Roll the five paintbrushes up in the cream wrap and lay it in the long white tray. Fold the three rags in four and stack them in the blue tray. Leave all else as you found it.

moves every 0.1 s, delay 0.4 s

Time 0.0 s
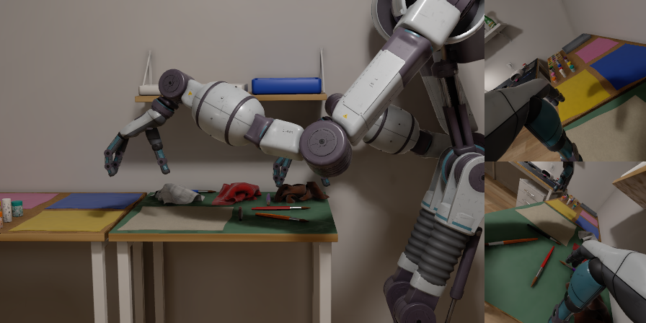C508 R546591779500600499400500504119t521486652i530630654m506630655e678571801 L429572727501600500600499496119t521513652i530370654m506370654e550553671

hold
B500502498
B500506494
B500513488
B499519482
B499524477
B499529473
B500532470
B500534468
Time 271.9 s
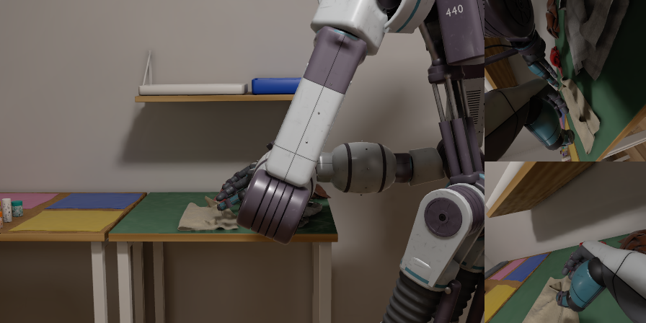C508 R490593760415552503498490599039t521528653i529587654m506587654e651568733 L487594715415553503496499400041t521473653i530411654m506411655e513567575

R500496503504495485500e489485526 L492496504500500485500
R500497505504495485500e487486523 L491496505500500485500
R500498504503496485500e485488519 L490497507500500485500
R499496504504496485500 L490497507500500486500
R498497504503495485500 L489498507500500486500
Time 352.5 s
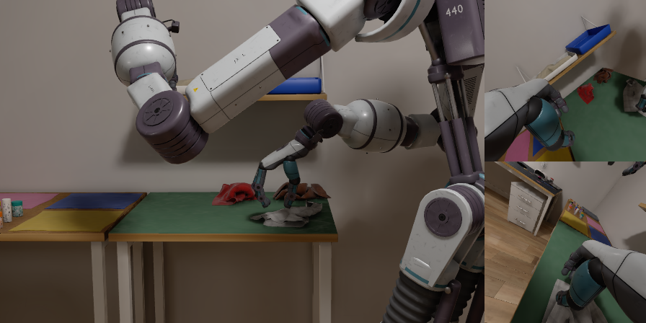C508 R522593712498600500402498522038t521529653i530587655m506587654e652550759 L448524720502600509478509403044t521474653i530409655m506410654e465532601

R499508497 L495537479501504500500
R499508497 L495539481501504500500
R500507498e499499501 L495539483502504499500
R500507499e499498501 L495536485502504499500
R499506500499499499500 L496530489501503500500
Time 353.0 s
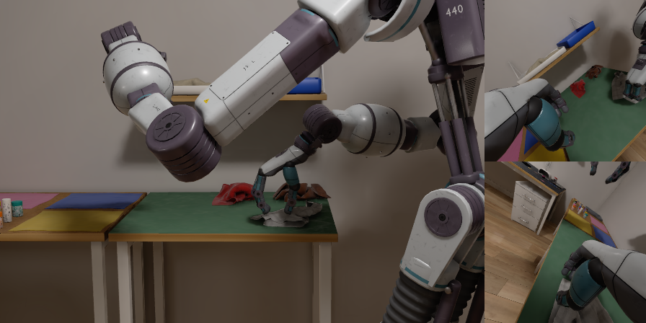C508 R522596709499600500402499520038t521529653i530587655m506587654e651552758 L444541707504599513470514405044t521474653i530409655m506410654e472539584

R500505500 L498522493500503500500
R500502501500500500500 L499512496500501500500
hold
hold
hold
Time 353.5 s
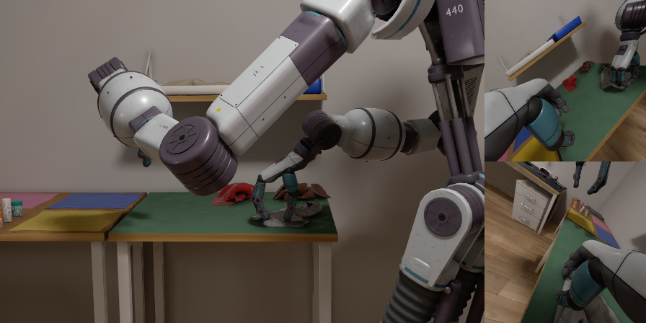C508 R522600708500600499402500520038t521529653i530587655m506587654e650552757 L442561698506599516464517408044t521474653i530409655m506410654e479543575

R500503500
R500506500
R500507500
R500507501501500500500
R501505503
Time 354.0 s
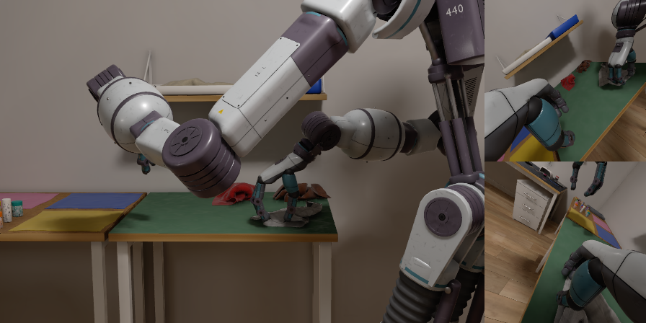C508 R522601708500600499402500520038t521529653i530587655m506587654e650552757 L442564697507598516463517409044t521474653i530409655m506410654e480544574

R501502505
R502501508
R502500511
R502500510
R501500508
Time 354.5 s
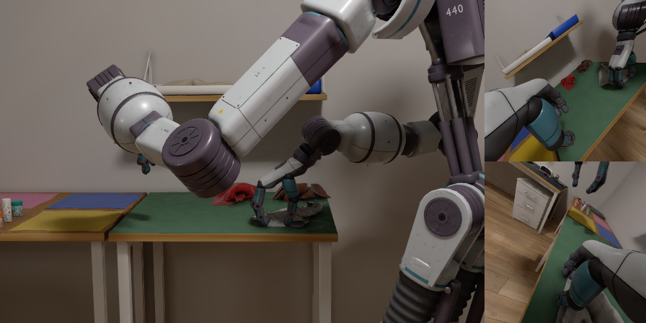C508 R522604709500600500402500520038t521529653i530587655m506587654e651552756 L442564697507598516463517409044t521474653i530409655m506410654e480544574

hold
hold
hold
R501500501
hold
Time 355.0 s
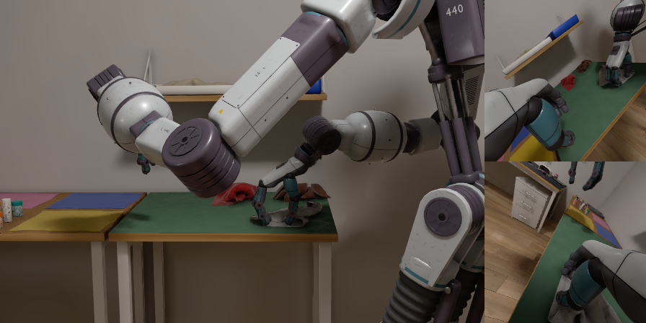C508 R523604714500600500402500520038t521529653i530587655m506587654e653550758 L442564697507598516463517409044t521474653i530409655m506410654e480544574

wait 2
R500501500
R500502500
R500503500
R500503500
R500504500
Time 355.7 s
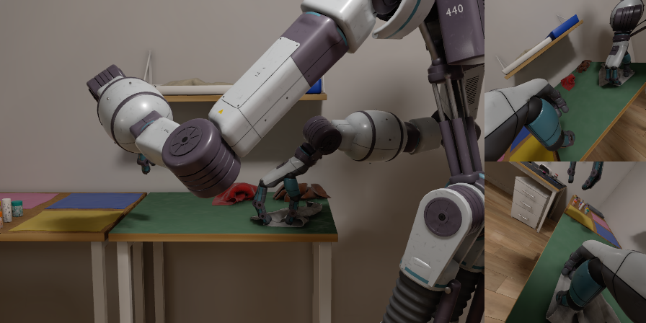C508 R523604714500600500402500520038t521529653i530587655m506587654e654550759 L442564697507598516463517409044t521474653i530409655m506410654e480544574

hold
R500503500
hold
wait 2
Rt500504500i500496500m500497500
Rt500505500i500495500m500495500
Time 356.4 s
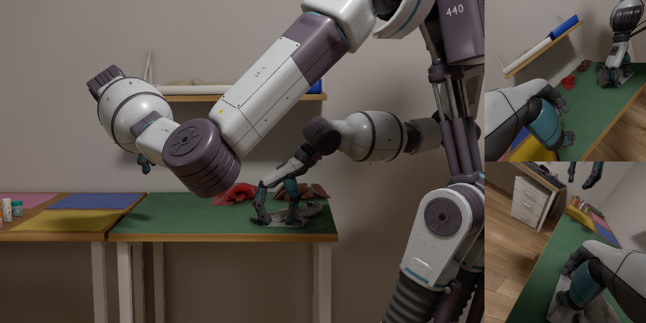C508 R523605714500600500402500520038t521528653i530587655m506587654e654550758 L442564697507599516463517409044t521474653i530409655m506410654e480544574

Ri500495500
Rt500505500i500494500m500495500
Rt501505500i500494500m500495500
Rt501505500i500494500m500495500
Rt501505500i500494500m500495500
R500502501t500506500i500494500m500495500
Rt500506500i500494500m500495500
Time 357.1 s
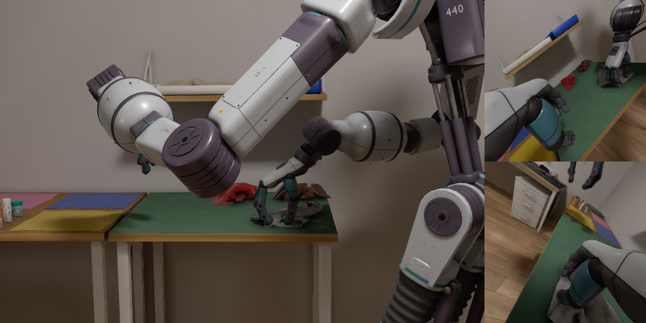C508 R523604714500600500402500520030t521532653i530582655m506582654e653550758 L442564697507598516463517409044t521474653i530409655m506410654e480544574

R501503500t500506500i500494500m500495500
R501503500t500506500i500493500m500495500
Rt500507500i500493500m500495500
Rt500507499i500493499m500495500
Rt500507499i500493499m500495500
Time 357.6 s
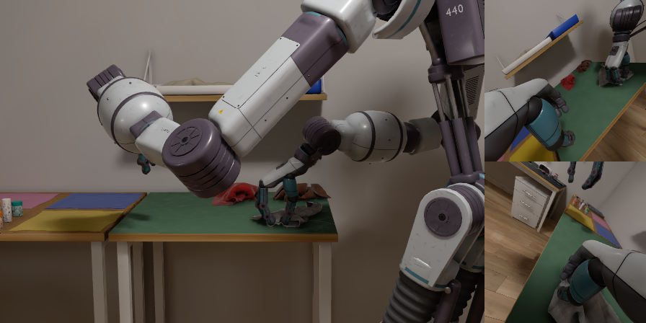C508 R523604714500600500402500520015t521538654i530573655m506574654e653550759 L442564697507598516463517409044t521474653i530409655m506410654e480544574

Rt501507499m500495500
Rt501502500m500495500
Ri500498499m500495500
Rt502508498i500493498m500498499
Rt502515495i499489496m500497497
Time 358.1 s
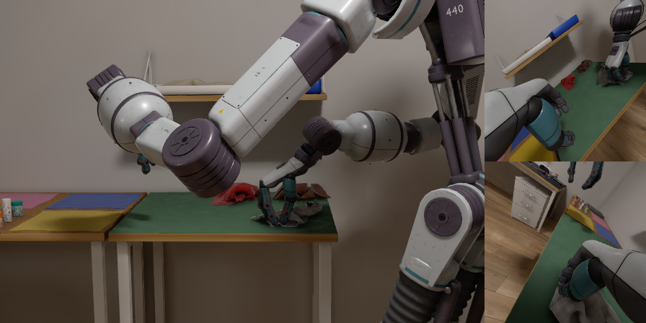C508 R523604714500600500402500520001t520545654i530565655m506567655e654550758 L442564697507598516463517409044t521474653i530409655m506410654e480544574

Rt503521493i499487495m500496497
R500503500
R500503500
Rm501496498
hold
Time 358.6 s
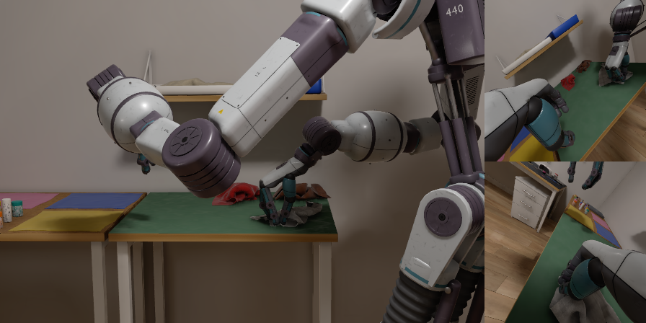C508 R523604714500600500402500520000t520547654i530561655m506562654e654550758 L442564697507598516463517409044t521474653i530409655m506410654e480544574

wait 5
R500504500
hold
R500503501
hold
hold
R501503500
hold
hold
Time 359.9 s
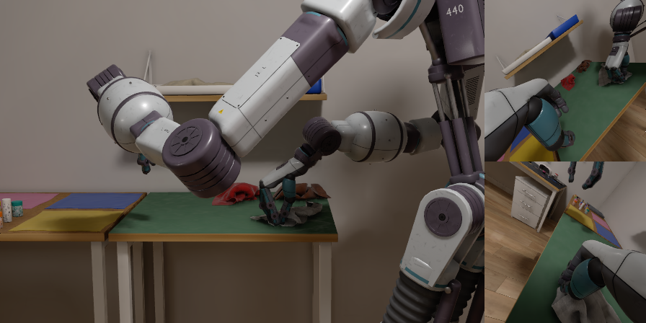C508 R523605714500600500402500520000t519550653i529560654m506562653e654550758 L442564697507598516463517409044t521474653i530409655m506410654e480544574

hold
R500496501
R499487501
R498477502499501500500
R497470503
R496467504500503500500
R494466505500505500500e486496507
R492465507500506499500e482496508
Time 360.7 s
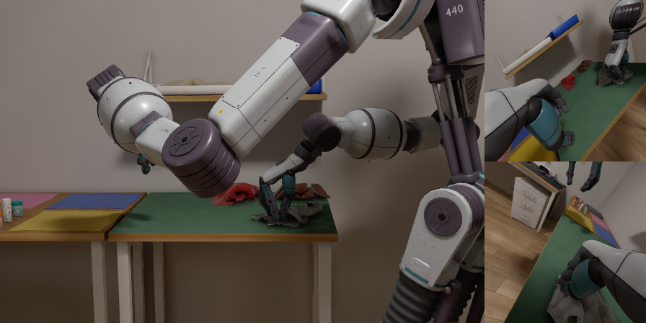C508 R523601714500600500402500520000t518550653i529560654m506561653e653550759 L442564697507598516463517409044t521474653i530409655m506410654e480544574

R490466509500506499500e480496507
R488468509500505500500t504509498i500498499m500501500 L500500500
R488471509500505500500t504507498i500499499
R490476509500504500500t503502499i501502500m500502501
R492483506500503500500t502500500i501504501m500502501
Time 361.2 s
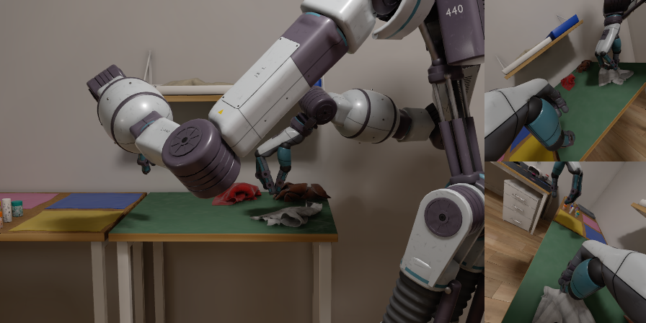C508 R520582718500600500404500528000t518550653i529560654m506561653e648547763 L442564697507598516463517409044t521474653i530409655m506410654e480544574

R495491503t502501499i501504500
Ri501504500m499500500
Ri500504500m500499500
Rt502503499i500503500
R500501500i501507501
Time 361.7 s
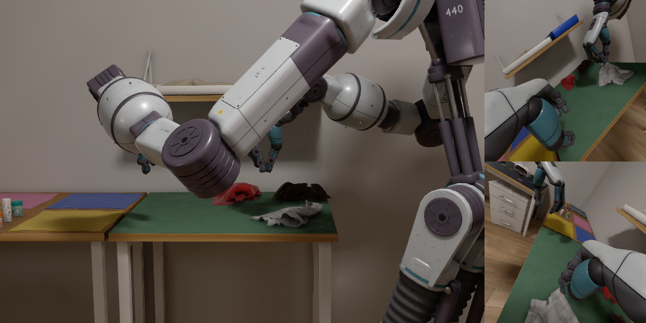C508 R514569722500600499406500535000t519548653i530560654m506564654e639546765 L442564697507599516463517409044t521474653i530409655m506410654e480544574

R501503496501499500500t502496500i501508501m500506500
R503507492t501485501i502520503m500516501
R505510487502498499500t502480501i502528501m500521501
R506513484502497499500t501480500i500525499m500515499
R506515483503497500500m500513499
R506517484503497500500t500495500i498506499e503505494
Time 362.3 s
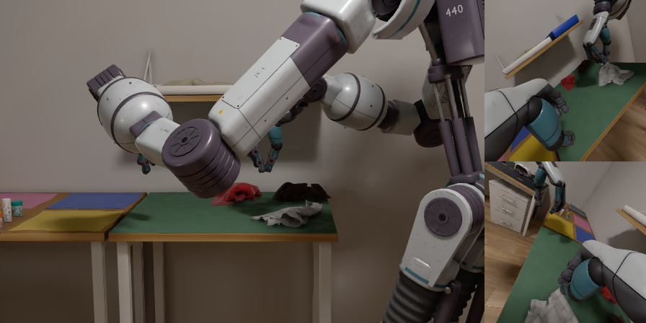C508 R514570721500600500406500534000t519547652i531562655m506566654e638546765 L442564697507598516463517409044t521474653i530409655m506410654e480544574

R506517485502496500500t500499500
R506518487502496500500i499500500
R506519488503497499500
R505518490503497500500t501501500i500499499
R506519492502496500500
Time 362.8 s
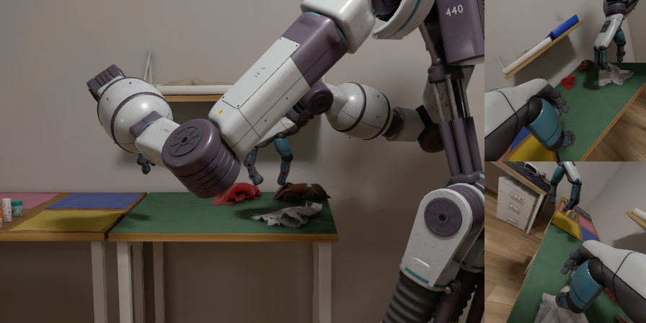C508 R517578713500600505404499529044t521525653i531591655m506589654e639549762 L442563697507598516463517409044t521474653i530409655m506410654e480544574

R506520495502497499500i500499500
R506520497502498500500e507501498
R505521498502498500500
R505522499502498500500
R505522499502499500500
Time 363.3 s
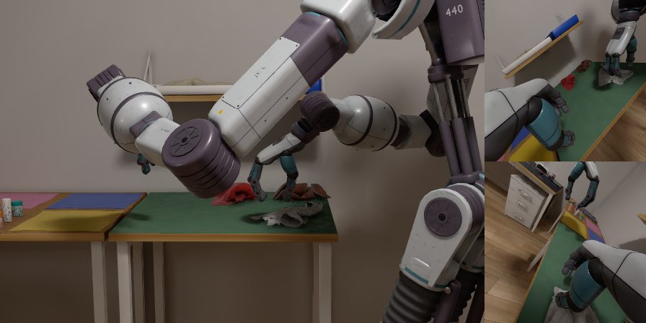C508 R521588708501600510403499522043t521526653i530590654m506590654e642552758 L442564697507598516463517409044t521474653i530409655m506410654e480544574

R505521503
R504519507501500500500
R503512512
R503505516e508491509
R502500515e506490510
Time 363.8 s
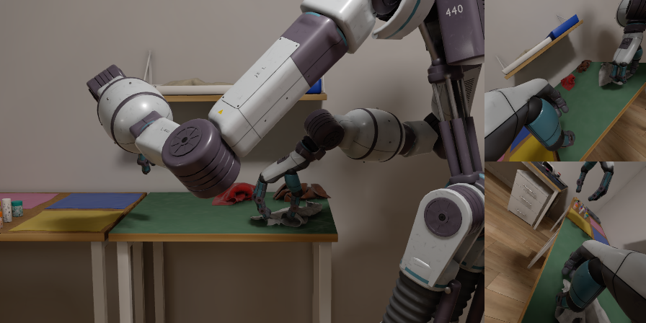C508 R523600707501599514402498520043t521526653i530589655m506590654e646553756 L442564697507598516463517409044t521474653i530409655m506410654e480544574

R501500512
R500500506
R500500502
hold
hold
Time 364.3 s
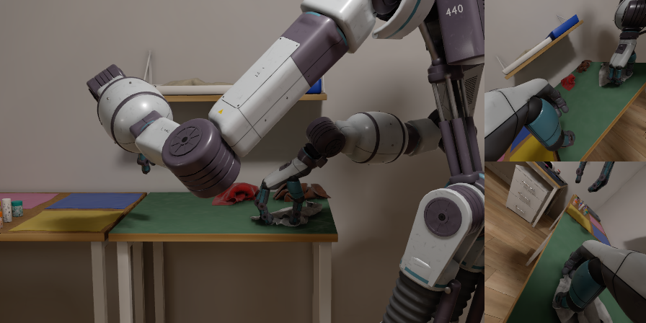C508 R525604714501599514402498520043t521526653i530589655m506590654e651551758 L442564697507598516463517409044t521474653i530409655m506410654e480544574

R500496500501500501500
R500493500502502501500
R501495500503504500500
R501498501503506499500
R502499503503508499500
R503499504504508499500
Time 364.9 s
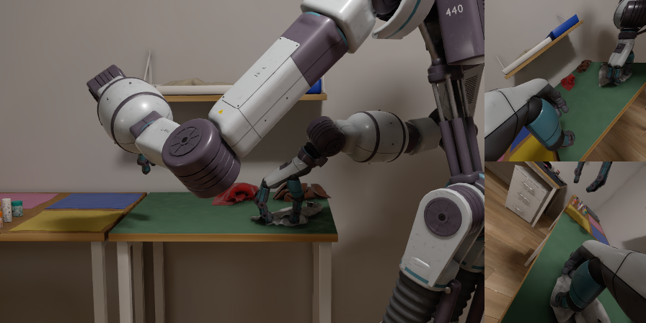C508 R525603715500599515402497520043t521526653i530589655m506590654e652550759 L442564697507598516463517409044t521474653i530409655m506410654e480544574

R503500503503505499500
R501500501
hold
hold
R500503500
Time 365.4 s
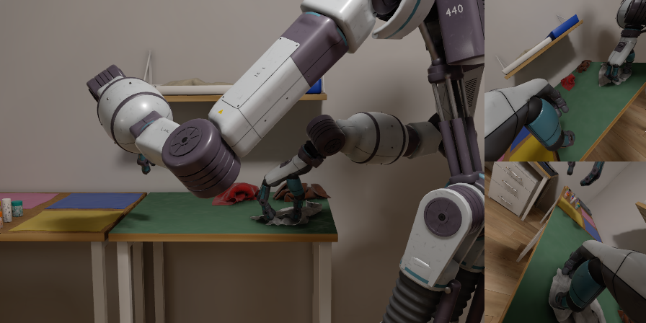C508 R526602716504598520405497532043t521526653i530589655m506590654e650553755 L442564697507598516463517409044t521474653i530409655m506410654e480544574

R500505500500501500500
R500505500
R499504500
R499503500
hold
hold
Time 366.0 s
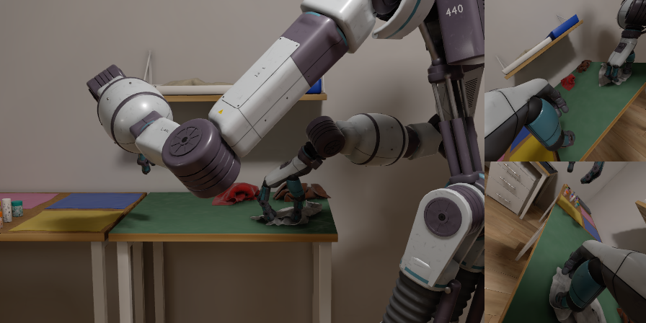C508 R526603717504598521405497533043t521526653i530589655m506590654e650554755 L442564697507598516463517409044t521474653i530409655m506410654e480544574

hold
R501501500
R501502500
R500502500
R500503501
hold
